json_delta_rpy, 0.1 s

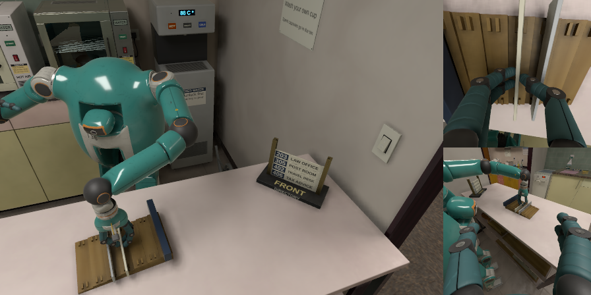R 276 -283 323, 41 86 -31, 91 -42 3, 126, tips 0 -75 146, 12 74 147, -12 74 147. L 541 172 52, -3 7 -100, 44 -90 -7, 4, tips 0 12 146, 12 -9 147, -12 -10 147. Base. Camera 1062 475 842, -80 0 -61, -3 100 4

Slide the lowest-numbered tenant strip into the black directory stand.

{"left": {"grip": 0.00, "thumb": {"thumb_x": 0.0, "thumb_y": -7.2, "thumb_z": -4.6}, "index": {"index_x": 0.0, "index_y": 5.7, "index_z": -3.0}, "middle": {"middle_x": 0.0, "middle_y": 5.5, "middle_z": -3.1}}}
